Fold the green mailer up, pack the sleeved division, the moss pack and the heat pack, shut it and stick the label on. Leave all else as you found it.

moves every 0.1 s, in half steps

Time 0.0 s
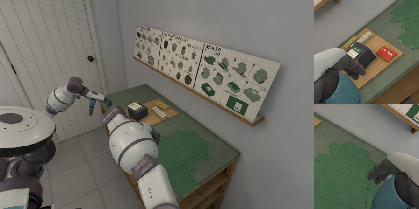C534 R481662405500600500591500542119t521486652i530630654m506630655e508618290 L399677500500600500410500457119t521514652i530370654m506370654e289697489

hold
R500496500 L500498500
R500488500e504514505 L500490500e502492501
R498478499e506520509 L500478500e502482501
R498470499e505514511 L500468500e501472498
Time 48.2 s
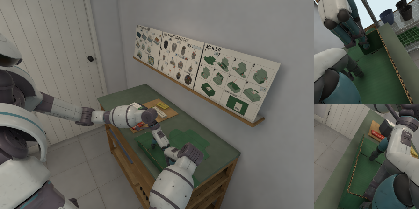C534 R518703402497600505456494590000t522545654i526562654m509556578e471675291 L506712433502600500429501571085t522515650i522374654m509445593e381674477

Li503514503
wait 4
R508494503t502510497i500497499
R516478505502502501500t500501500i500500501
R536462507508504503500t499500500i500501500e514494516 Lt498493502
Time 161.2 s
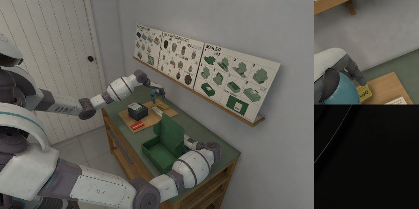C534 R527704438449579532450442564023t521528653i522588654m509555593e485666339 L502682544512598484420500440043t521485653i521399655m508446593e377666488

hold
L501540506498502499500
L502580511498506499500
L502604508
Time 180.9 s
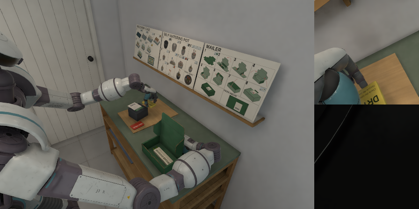C534 R527704438448579532451442564023t521528653i522588654m509555593e485666339 L486683529501600501427501431033t521480653i522408655m509445580e355660500

L458506388498506503500
L460506384496506502500
L459506386496506502500
L459506386499506502500
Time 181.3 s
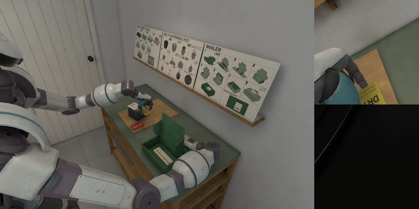C534 R527704438448579532451442564023t521528653i522588654m509555593e485666339 L478683506501600500425501434033t521480653i522408655m509445580e348666497

L458504387499506502500e478522483
L459506386499506502500e481520481
L461506387498506503500e485522479
L463504388497506501500e493526474
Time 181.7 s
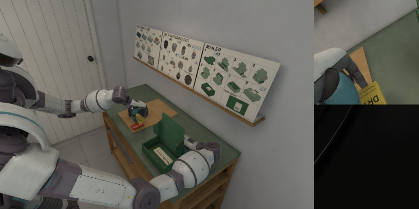C534 R527704438448579532450442564023t521528653i522588654m509555593e485666339 L470684483501600501422501437033t521480653i522408655m509445580e343670493

L465506387496506502500e500530471
L482510388e520532465
L504508391499504502500
L530514391
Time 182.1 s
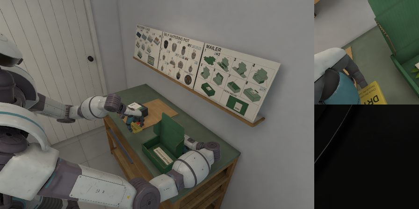C534 R527704438449579532450442564023t521528653i522588654m509555593e485666339 L466685461501600500420501440033t521480653i522408655m509445580e346676486

L547514394
L559512398
L564510404e592520442
L572506411e594510446
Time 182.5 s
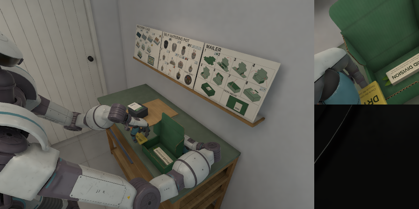C534 R527705438448579532450442564023t521528653i522588654m509555593e485666339 L477688440500600499420500440033t521480653i522408655m509445580e363683474

L578502427e592502450
L583500449
L585500471t502486499m500499499
L586500491
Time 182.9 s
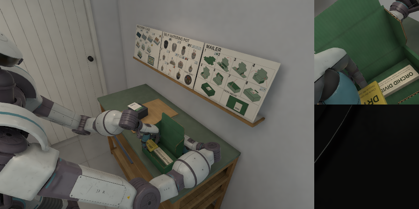C534 R527705438448579532450442564023t521528653i522588654m509555593e485666339 L493688429500600499420499440033t522480653i522408655m509445579e381682465

L581504504
L562516511
L540532512e513494499
L521552509
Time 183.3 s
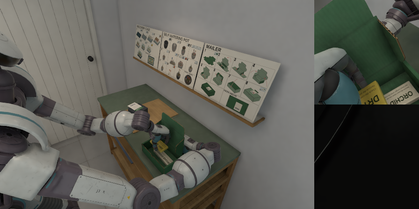C534 R527705438448579532450442564023t521528653i522588654m509555593e485666339 L506691430499600499420499440034t522480653i522408655m509444579e389680462

L508566505
L499568502
L497556501
L499536502
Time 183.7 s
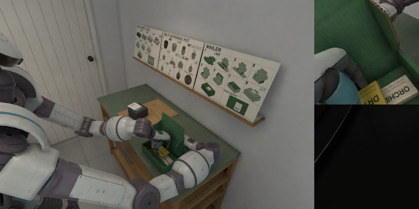C534 R527704438448579532450442564023t521528653i522588654m509555593e485666339 L507704430500600499420499440034t522480653i522408655m509444579e385683460

L499522502
L500510500
hold
hold
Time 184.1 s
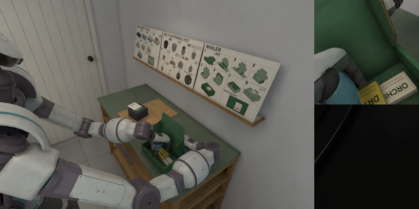C534 R527704438448579532450442564023t521528653i522588654m509555593e485666339 L508707430500600499420500440034t522480653i522408655m509444579e384684460

hold
Lt500493499i500507499
Lt499500500i500501500
Lt500501500i500499500
hold
Lt501500500i500499500
Lt500501500i500499500
Lt500505500i500495500m500500501
Lt500506500i500493500m500501506
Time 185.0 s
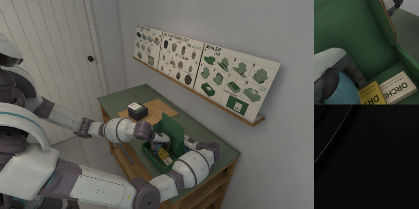C534 R527704438448579532450442564023t521528653i522588654m509555593e485666339 L507707430500600499420500440041t522484654i522403655m509444579e384684460

Lt499503500i500493500m500500507
Lt499500500i500495500m500500507
Li500497500m500500507
Lt500498500m500501506
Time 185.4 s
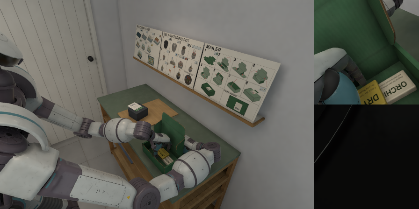C534 R527704438448579532450442564023t521528653i522588654m509555593e485666339 L507707430500600499420500440045t521486654i522397655m509445589e384684460

Lt500499500m500501505
Ri500500501
Li500500499
L500476500e509490508
L500436500i500501500e525482513
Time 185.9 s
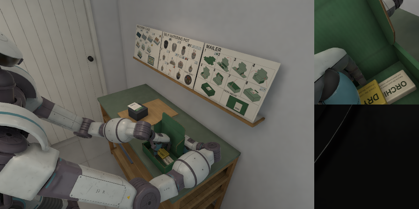C534 R527705438448579532451442564023t521528653i522589655m509555593e485666339 L507706430500600499420500440043t521485654i522398654m509445593e384683460

L500408500e532476513
L495416497e531480508
Ri500499499 L484438492i500501500
L465462487i500501500
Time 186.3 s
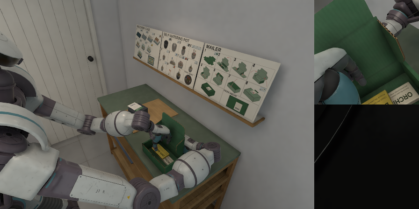C534 R527704438448579532451442564023t521528653i522588655m509555593e485666339 L506689430501600499420500440043t521485654i522398655m509445593e389679462

L441482488
L415494495
L401498513e427516529
Ri500501500 L400500533e416510541
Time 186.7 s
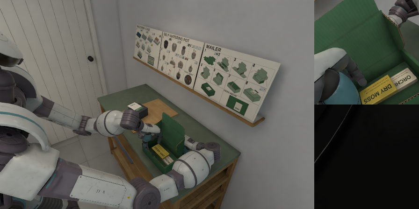C534 R527705438448579532451442564023t521528653i522588654m509555593e485666339 L491687429501600499420500440043t521485654i522399655m509445593e379683465

L407496556e412500552
L415498576e407494556
L424496589e407484559
L431496596e407478559
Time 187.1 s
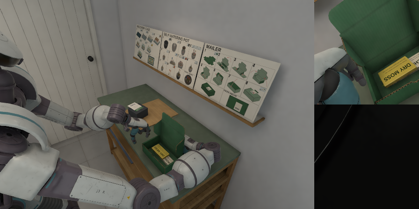C534 R527704438448579532451442564023t521528653i522588654m509555593e485666339 L473686442501600500420500440043t521485654i522399655m509445593e360682476

L438494596501502503500e408472558
L447494594501504503500e412466555
L461494582500512500500e420462553
L477498566500524500500
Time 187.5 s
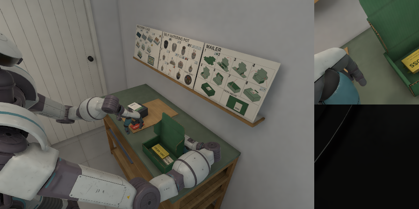C534 R527704438449579532450442564023t521528653i522588654m509555593e485666339 L462685461500600500417500444043t521485654i522399655m509445593e342675487

L488500552500532500500
L496496543500538500500
L501498539500540500500
L502500537498542499500
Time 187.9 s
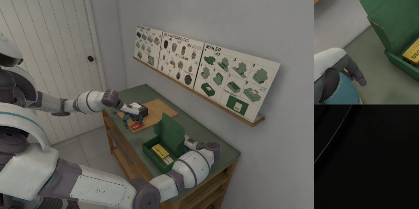C534 R527704438448579532450442564023t521528653i522588654m509555593e485666339 L461684470500600501406500466043t521485654i522399655m509445593e332667496

L502500537498542499500
L501498539498542499500
L501498539497542501500
L501498539497540501500
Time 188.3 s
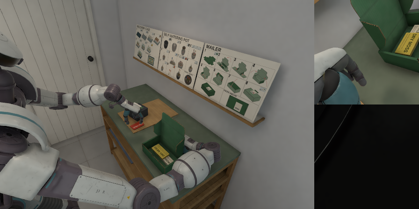C534 R527704438448579532450442564023t521528653i522588654m509555593e485666339 L461684478500600500400500495043t521485654i522399655m509445593e327658503

L503500540498540499500
L503500540498542499500
L501500539498542499500
L501498539500542500500
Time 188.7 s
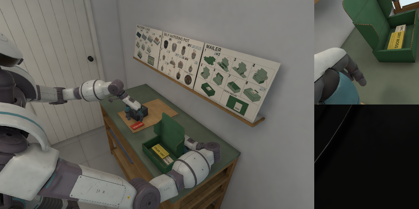C534 R527704438448579532450442564023t521528653i522588654m509555593e485666339 L461684486500600500403500524043t521485654i522399655m509445593e326651508

L502500537499540502500
L504498538499540502500
L502500537499542502500
L501500539500542500500
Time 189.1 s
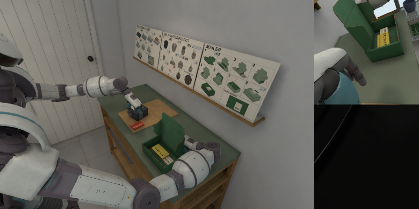C534 R527704438448579532450442564023t521528653i522588654m509555593e485666339 L461684494500600500414500551043t521485654i522399655m509445593e330647511

L501498539500540500500
L501498536499538502500
L502498530499532502500
L502500523499524502500
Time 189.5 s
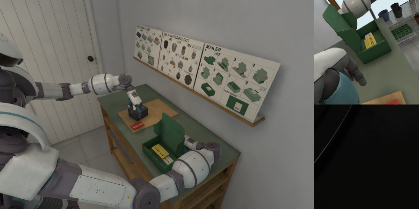C534 R527704438449579532450442564023t521528653i522588654m509555593e485666339 L462683501500600499431501572043t521485654i522399655m509445593e337646512

L501500513500514500500
hold
hold
hold
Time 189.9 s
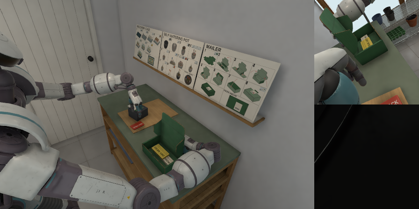C534 R527704438448579532450442564023t521528653i522588654m509555593e485666339 L462683502500600499435501576043t521485654i522399655m509445593e339646512

hold
L508540498t500504500i500496500
L514578497t500505500i500495500
L509600497
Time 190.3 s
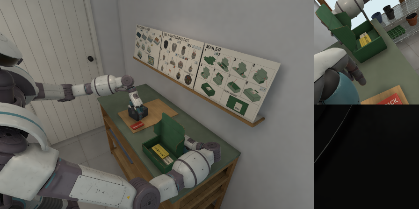C534 R527705438448579532450442564023t521528653i522589654m509555593e485666339 L463691502500600499435501576047t521488654i522396655m509445593e340648510

L506590499
L500576500502500501500
L498562499
L498542499
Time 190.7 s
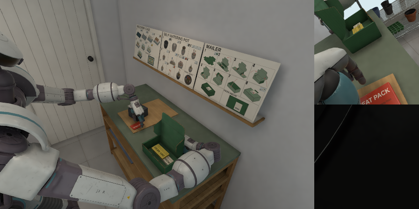C534 R527704438449579532450442564023t521528653i522589654m509555593e485666339 L464707502499600499435500576049t521490654i522394655m509445593e340654507

L500528500
L500512500
hold
hold
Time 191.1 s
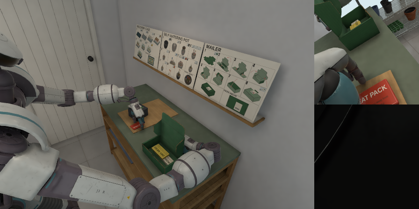C534 R527704438448579532450442564023t521528653i522589654m509555593e485666339 L464710502499600500435500576050t521490653i522394655m509445593e341655506

hold
Lt501496500i500504500
Lt501495500i500505500
Li500505500
Li500505500
Lt500495500i500505500
Li500505500
hold
Lt500495500i500505500
hold
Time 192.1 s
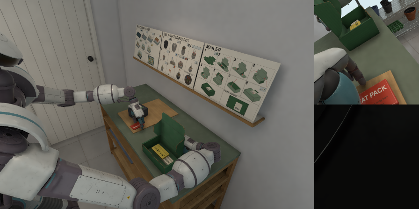C534 R527704438448579532450442564023t521528653i522589654m509555593e485666339 L464710502499600500435500576045t521486653i521397655m509445593e340655506

hold
Li501500500
hold
Lt500496500
Lt500496500
L500504500t500496500
hold
Lt500496500
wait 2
Lt500499500i500501500
Lt500496499i500505500m500500499
Lt500492499i500509500m500501496
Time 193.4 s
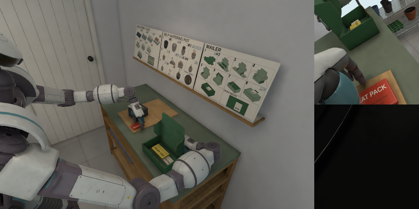C534 R527704438448579532450442564023t521528653i522589654m509555593e485666339 L463710502499600500435500576044t521485653i522396655m509445592e340655506

Lt501490499i501510500
Lt501491500i501511500m500500496
Lt500493499i501511499m500500496
Lt500494499i501511499m500500496
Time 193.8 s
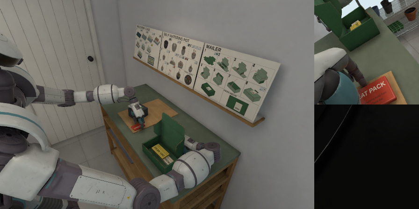C534 R527704438448579532451442564023t521528653i522589654m509555593e485666339 L464710501500600499435500576033t522475653i521399655m509446587e341655506

Lt500495499i501512499m500500496
Lt500496500m500500496
Li501512499m500500496
Lm500500496
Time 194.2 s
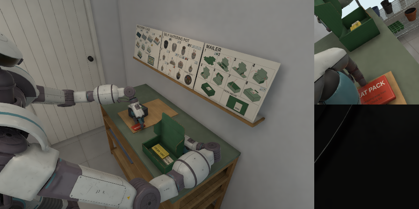C534 R527704438448579532450442564023t521528653i522589654m509555593e485666339 L464710501500600499435501576030t522473652i521400654m509446582e341655506

Li501513499m500499497
Lt500496499
Lm500498499
hold
Lt501496500
hold
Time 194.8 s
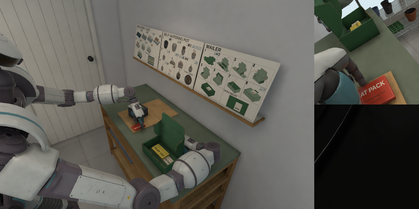C534 R527704438448579532450442564023t521528653i522589654m509555593e485666339 L464710501500600499435501576030t521472652i521400654m509444579e340655506

hold
Lt501495499
Lt500494499
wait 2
L498476503
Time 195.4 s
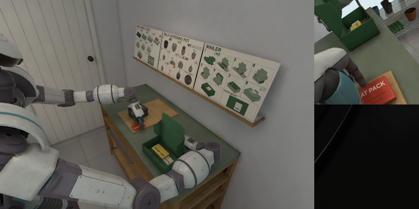C534 R527704438448579532450442564023t521528653i522589654m509555593e485666339 L464710501500600499435500576030t522473653i521402654m509444579e340655506

L498446503
L501414503t500492499e498466522
L499406497t500494500i501506500e499462523
L500404496500496500500t500495500i500505500
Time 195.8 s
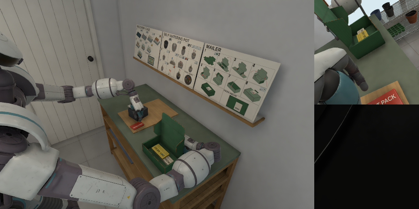C534 R527704438448579532450442564023t521528653i522589654m509555593e485666339 L463693502500600500435500576016t522465652i523415654m509444579e340650510

L499428494500494500500t500504501i500498501m500502514
L500464496t500502501i500499501
Lt499499501i500502501
Li500504500
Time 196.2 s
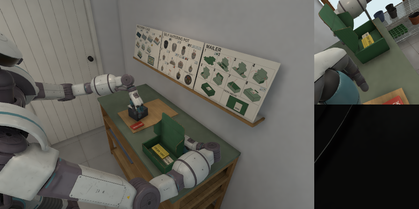C534 R527704438448579532450442564023t521528653i522589654m509555593e484666339 L464686501500600500433500574015t521466653i523416655m509446592e340647511

Lt499496500i500505500
Lt500496500i500505500
Lt500496500
Lt500496500i500505500
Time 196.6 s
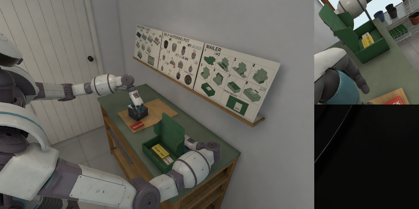C534 R527704438448579532450442564023t521528653i522589654m509555593e485666339 L464686501500600500433500574007t521461653i523421655m509446592e340647511

Lt500496500i501505500
Lt500496500i501505500
Lt500496500i501505500
Lt500496500i500505500
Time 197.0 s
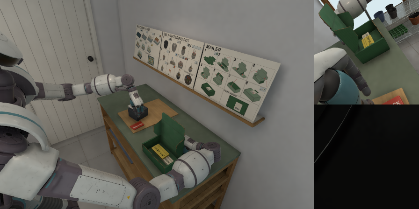C534 R527704438448579532450442564023t521528653i522589654m509555593e485666339 L464686501500600500433500574000t521456653i524427655m509446592e340647511

Lt500496500i500505500
Lt500496500i500505500
L500500500500496500500t500503500i500497500
L500498500500484500500t500508500i499492500
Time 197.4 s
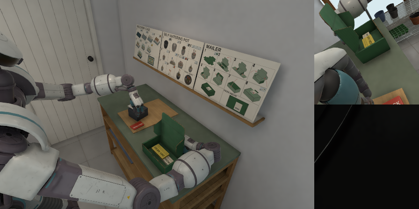C534 R527704438448579532450442564023t521528653i522589654m509555593e485666339 L464686501500600500432500573000t521455653i524430655m509446592e339647511

L500498500500470500500t500511500i499489500
L497498501500462500500t500511500i499489500
L497498501501460498500t500511500i499489500
L500498500501462498500t500512500i498489500
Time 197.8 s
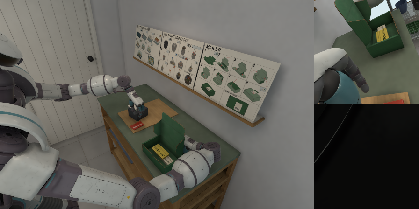C534 R527704438448579532450442564023t521528653i522589654m509555593e485666339 L463685501500600500415500553017t521468653i523415655m509446593e334647511

L500500500500462500500t500512500i498489500
L502498501500462500500t500512500i499489499
L500498500501460498500t500511500i499489499
L500498500501460498500t500511500i500489500
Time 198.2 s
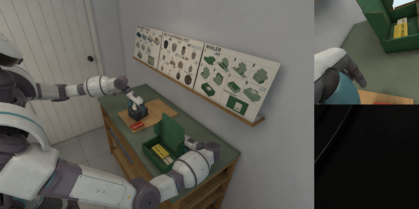C534 R527705438448579532451442564023t521528653i522589654m509555593e485666339 L464685501499600500404499528039t521483653i521401654m509446593e329647511

L500498500501462498500t500511500i500489500
L500498500501462498500t500512500i500489500
L500498500500462500500t500512500i500489500
L500498500500462500500t500511500i500489500
